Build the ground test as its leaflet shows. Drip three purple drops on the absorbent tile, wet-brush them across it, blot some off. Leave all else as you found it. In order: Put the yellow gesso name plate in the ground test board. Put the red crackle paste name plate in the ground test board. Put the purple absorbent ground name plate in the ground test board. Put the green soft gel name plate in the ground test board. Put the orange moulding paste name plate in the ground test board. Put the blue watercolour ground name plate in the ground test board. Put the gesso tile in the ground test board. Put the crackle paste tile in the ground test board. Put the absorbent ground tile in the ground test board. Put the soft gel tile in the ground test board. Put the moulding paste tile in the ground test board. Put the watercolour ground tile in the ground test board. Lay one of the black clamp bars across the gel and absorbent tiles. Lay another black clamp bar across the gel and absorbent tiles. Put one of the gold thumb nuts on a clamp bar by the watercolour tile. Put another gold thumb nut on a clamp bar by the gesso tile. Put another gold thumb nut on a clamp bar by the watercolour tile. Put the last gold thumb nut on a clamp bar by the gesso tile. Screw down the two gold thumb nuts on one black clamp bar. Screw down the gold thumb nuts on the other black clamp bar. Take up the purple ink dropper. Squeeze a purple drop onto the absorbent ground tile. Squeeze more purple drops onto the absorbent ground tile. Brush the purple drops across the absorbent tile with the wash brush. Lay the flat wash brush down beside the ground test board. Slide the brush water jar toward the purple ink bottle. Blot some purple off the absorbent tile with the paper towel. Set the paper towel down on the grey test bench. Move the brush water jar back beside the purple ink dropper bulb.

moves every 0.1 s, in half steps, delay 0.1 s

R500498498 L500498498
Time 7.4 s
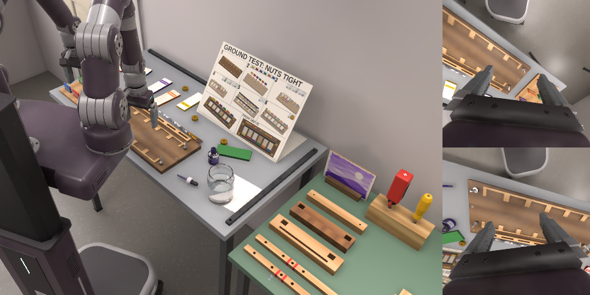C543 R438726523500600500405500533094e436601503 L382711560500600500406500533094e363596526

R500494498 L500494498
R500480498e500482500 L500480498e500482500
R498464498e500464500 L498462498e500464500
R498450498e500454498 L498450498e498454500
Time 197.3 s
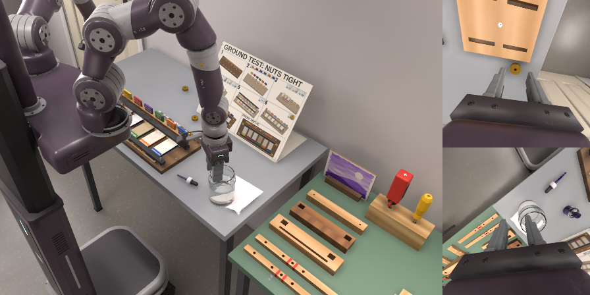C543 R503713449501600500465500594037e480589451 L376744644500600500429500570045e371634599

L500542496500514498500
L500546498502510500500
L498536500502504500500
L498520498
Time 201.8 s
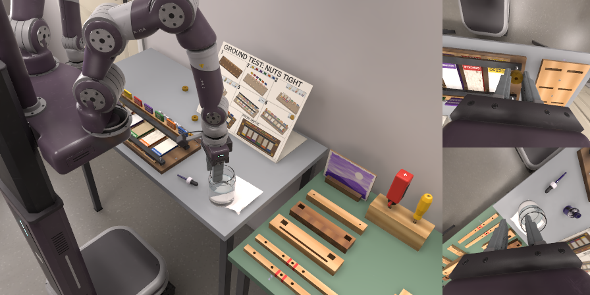C543 R503713449501600500465500594037e480589451 L376735575500600500434500575025e377608581

L498510500
L498510500
L498510500
L498510500
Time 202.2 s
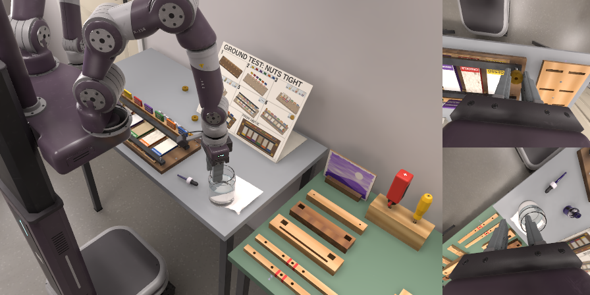C543 R503713449501600500465500594037e480589451 L376737576500600500434500575025e377611582

L498510500
L500510500
L500510500
L498510498
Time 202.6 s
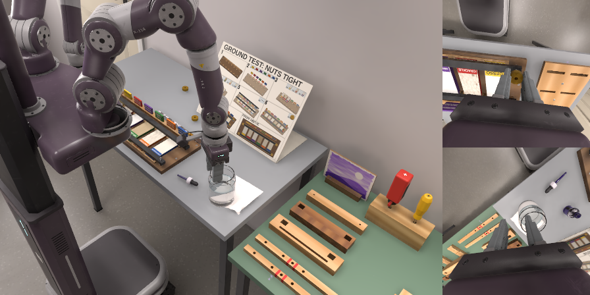C543 R503713449501600500465500594037e480589451 L376740576500600500434500575025e378613583

L498510498
L498510500
L498510500
L498510498
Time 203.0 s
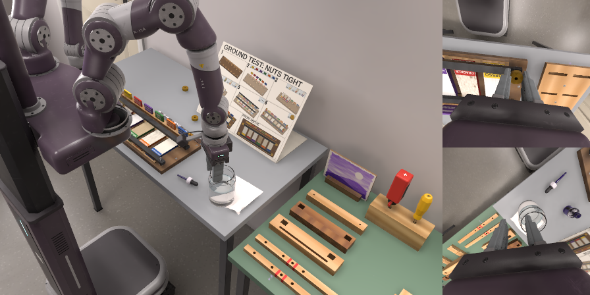C543 R503713449501600500465500594037e480589451 L376742576500600500434500575025e378616584

L500508500
L498498500
hold
hold
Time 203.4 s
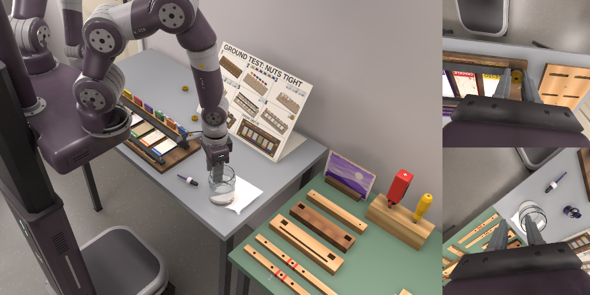C543 R503713449501600500465500594037e480589451 L376743576500600500434500575025e378617585

hold
hold
hold
L498498500500500500512
hold
